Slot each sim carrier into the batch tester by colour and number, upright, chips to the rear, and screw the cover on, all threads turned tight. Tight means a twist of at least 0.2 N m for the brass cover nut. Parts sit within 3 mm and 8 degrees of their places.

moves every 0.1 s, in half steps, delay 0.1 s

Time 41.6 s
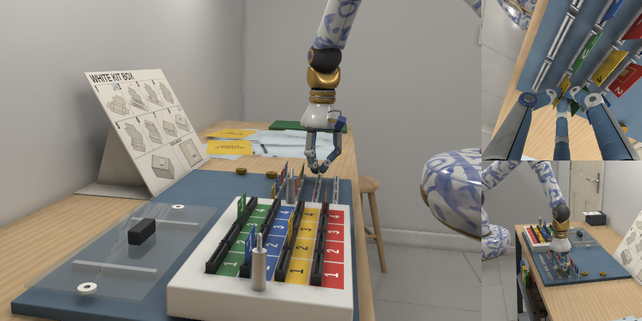C513 R546562515500600500402500521004t500491647i508505647m490506647e565438464

R499450496m505497500
R498430487t500504498i497498498m503498498
R493420469t500509497i491495496m507496495
R484424447t500513494i487493492m511493491
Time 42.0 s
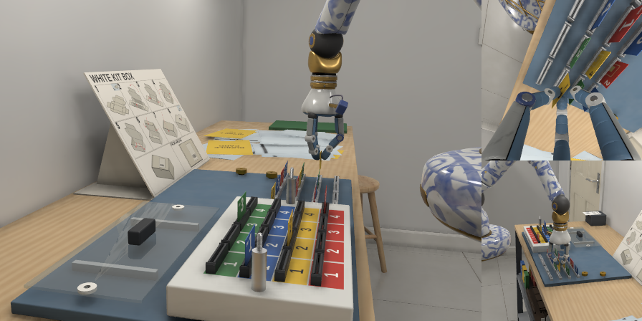C513 R546551513500600501402500521002t500489647i508504647m494504647e569432459

R479446425i486492491m512492491e523464436
R477470410
R475486403
R473494402498498499500
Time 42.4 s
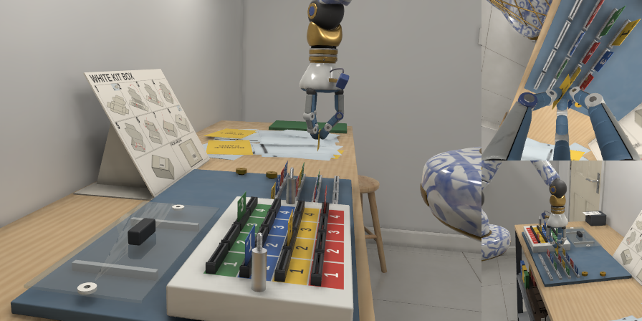C513 R541539498499600501402499521000t500492646i506504646m494504646e576423446

R472500400m512492492
R474500400
R474500400
R473500402
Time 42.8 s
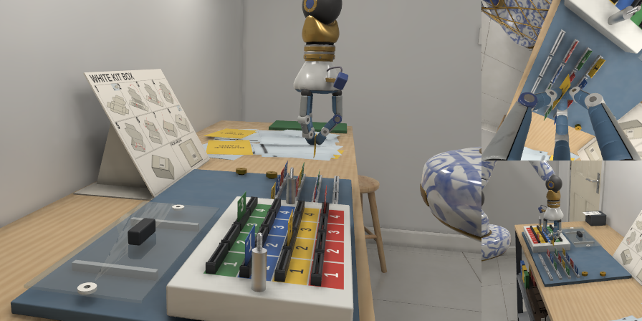C513 R536538475499600501402499521000t500492646i506504646m494504646e580420435

R473500402
R473498402e504500457
R473498402
R474500400
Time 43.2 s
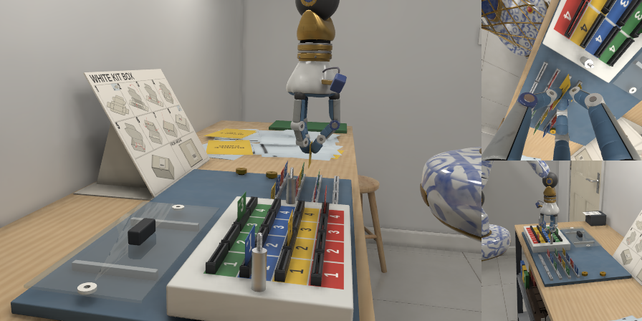C513 R530538453499600500402499521000t500492646i506504646m494504646e582419426

R473500402
R473500402
R473504402
R474510405
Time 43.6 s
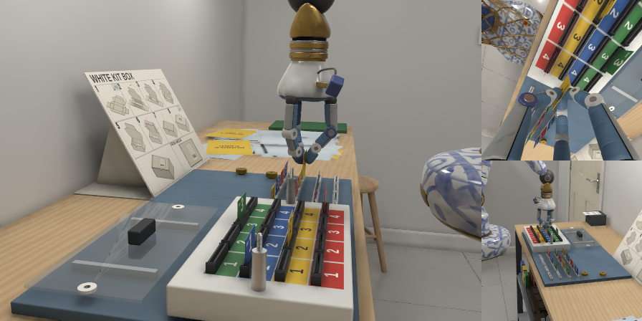C513 R524538431499600500402499521000t500492646i506504646m494504646e582420418

R479524418
R485538439
R491536468
R496526486
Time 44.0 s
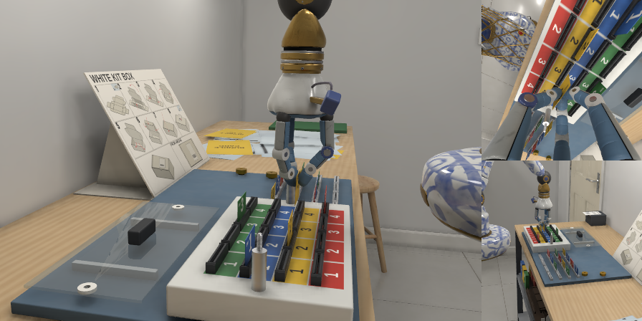C513 R519544413499600500402499521000t500492646i506504646m494504646e578424410

R499512498
hold
R501500502
hold
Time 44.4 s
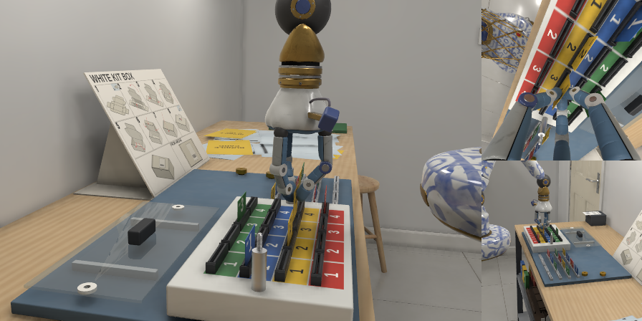C513 R519547411499600500402499520000t500492646i506504646m494504646e576426408

R500500500
hold
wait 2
R500504500501500498500
R500510500503500497500
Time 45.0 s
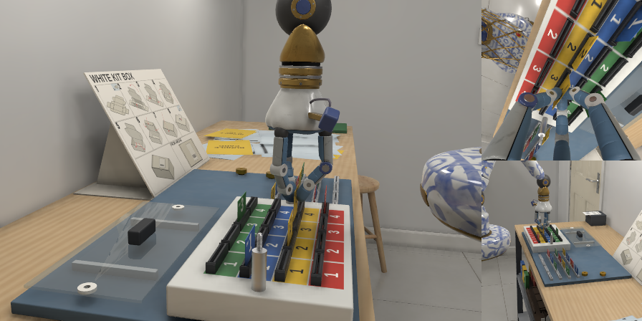C513 R519548411499600500402499520000t500492646i506504646m494504646e576425409

R500514500
R502516499
R502516501
R500518500
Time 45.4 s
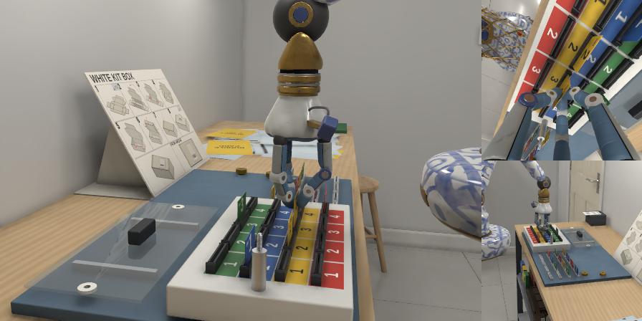C513 R519550411500600501402500520000t500492646i506504646m494504646e574427407

R498514499
R500508500
R500506500
hold
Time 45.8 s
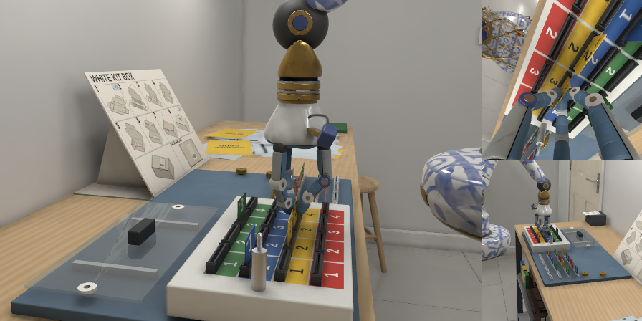C513 R519552411500600501402500520000t500492646i506504646m494504646e572428407

hold
R500504500t500508496i491494494m509494494
R500502500t500503499i497498498m503498498
Rt500499500i501500500m499500500
R500502500t500499500i501500500m499500500
Rt500498500i502501500m498501500
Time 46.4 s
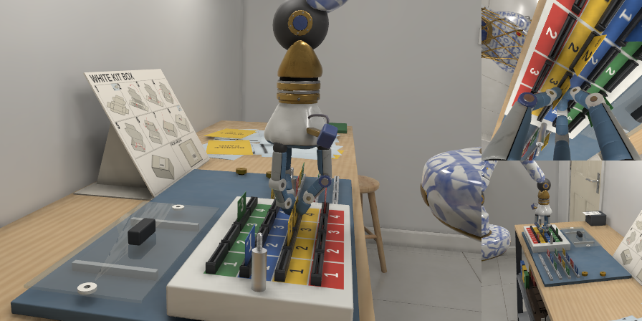C513 R519552411500600501402500520001t500491647i507505646m493505646e572428407

R499500502t500498500i502501500m498501500
Rt500494500i505503500m494503500
R500496500t500488499i511505500m489506500
R500486500t500490500
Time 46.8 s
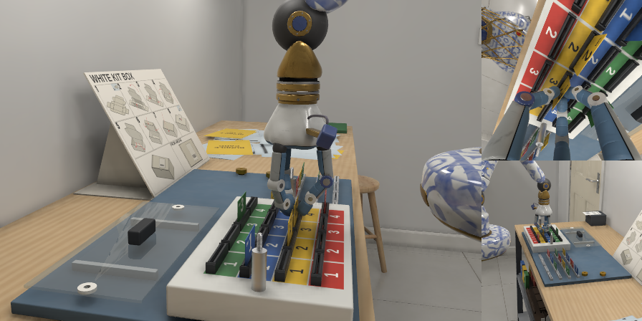C513 R519553411500600501402500520009t500487647i510507646m490507646e572428407

R499472502i507503501
R502450509e531478507
R506434521e541470516
R513444546i501501500e537472530
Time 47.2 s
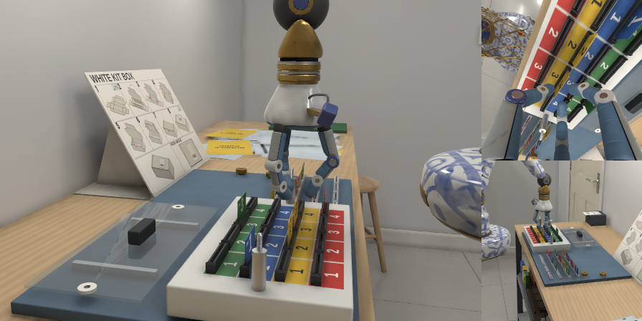C513 R519544412500600501402500520027t500478647i518511647m481511646e576425408

R518464572e526478537
R523488590500500500500e513484539
R528506596e501492538
R528514600e493496536
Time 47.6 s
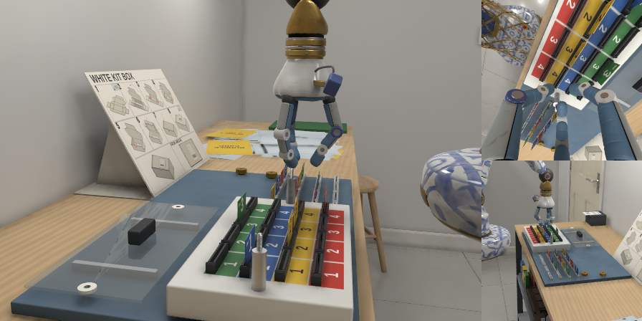C513 R523538429500600500402499520028t500478647i519511646m481511646e582420416

R528514600500500500500e489500536
R528514600
R528516600
R528516602
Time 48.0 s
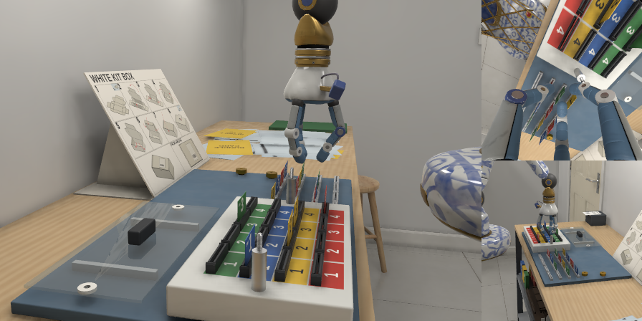C513 R530541452500600500402500520028t500478647i519511646m481511646e581420425

R528514600
R528514600
R526514602
R526516600
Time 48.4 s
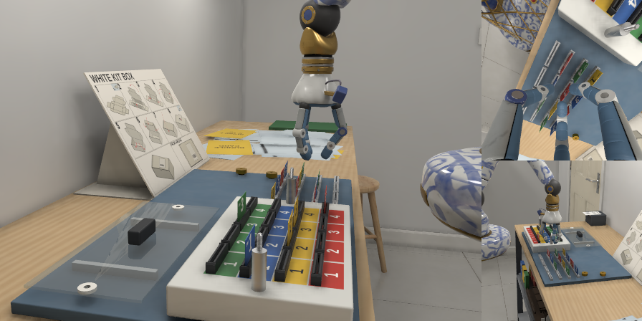C513 R536545475500600500402500520028t500478647i519511646m481511646e576422435

R528520596
R523534582500502500500
R518544564
R509540538
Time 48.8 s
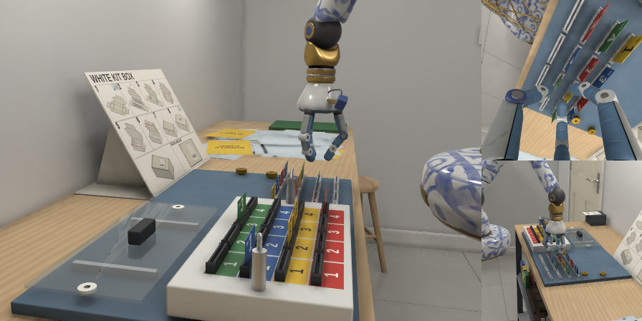C513 R541551494501600499402501521028t500478647i519511646m481511646e571427447

R504530514
R499516502501500502500
hold
hold
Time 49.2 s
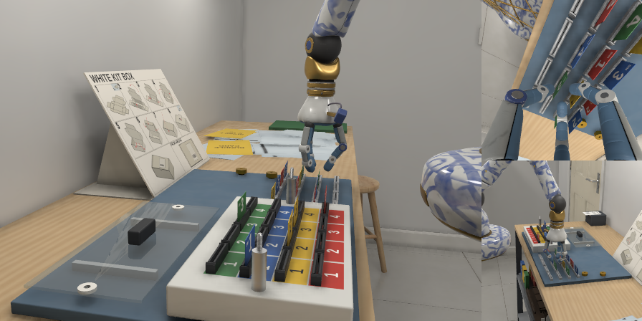C513 R542557498500600500402500521028t500478647i519511646m481511646e568431453

hold
hold
R500514500t500503500i498499500m501499500
R501526498t500505500i496497500m503498500
R500524500t500505500e484514504
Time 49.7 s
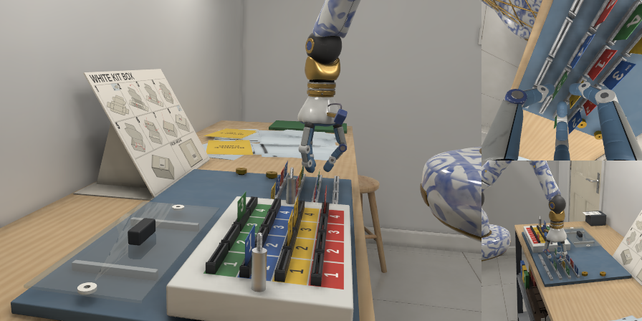C513 R542557498500600500402500521028t500478647i519511646m481511646e567431454

R500516500t500505500i496497500m503498500
R500510500t500505500i496498500m503498500
Rt500505500i496498500m503498500
Rt500505500i496498500m503498500
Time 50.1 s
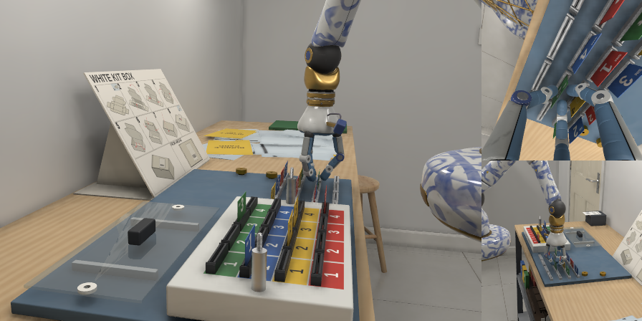C513 R542562498500600500402500521017t500485647i514508647m485509646e565434455

R502498501t500505500i496498500m504498500
Rt500505500i495497500m504498500
R500498500t500505500i495497500m504498500
R501486498t500501500i499499500m504497500
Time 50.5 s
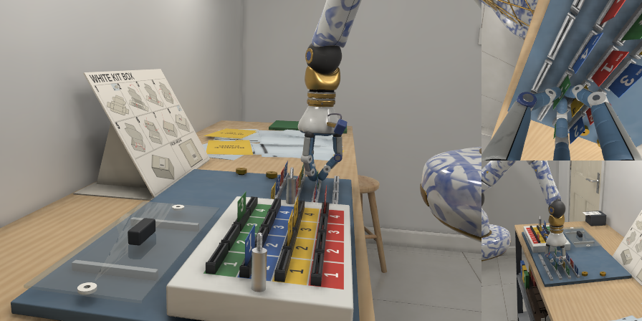C513 R542562498500600500402500521007t500491647i510506647m488507646e565433455

R501470498m504497500
R499446496m504497500
R493424488
R485416466t500506497i493496496m504497497
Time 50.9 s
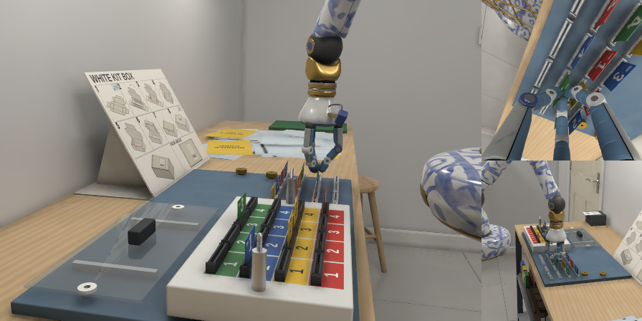C513 R542555497499600500402499521004t500491648i509506647m492505647e568430452

R475422444501500498500t500511495i488493493m509494494
R465444423t500514493i485491491m512492491
R456468410i488491493
R453482405i489491493
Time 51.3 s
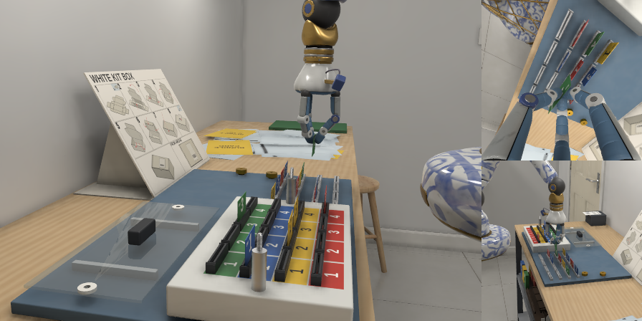C513 R537539486499600501402499521000t500493647i506505646m494505646e577421440

R452490402t500511494
R453494400e497500455
R452494402e495504455
R452494402
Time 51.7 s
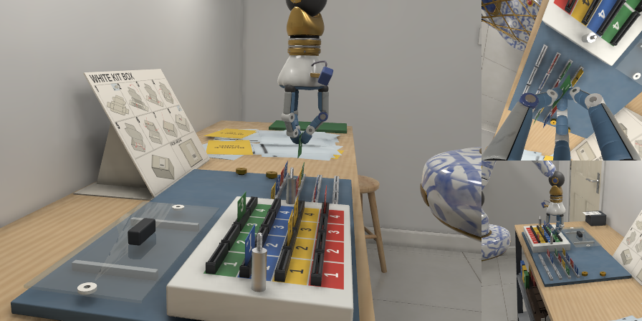C513 R526536464500600501402500521000t500493647i506505646m494504646e579420430

R454494403
R454494403
R453494405i490490493m511492492
R453494405
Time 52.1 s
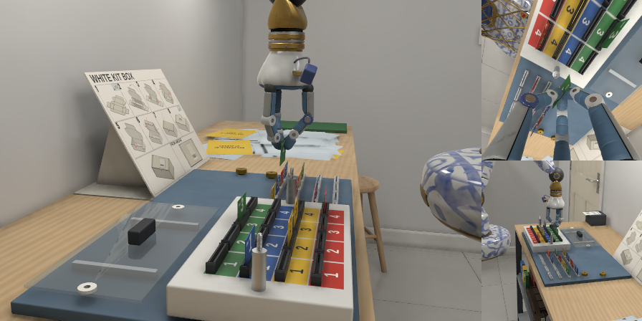C513 R517535444500600501402500521000t500493647i506505646m494504646e577422421

R452492402
R452492402
R452496402e480524454
R453510407e475532453
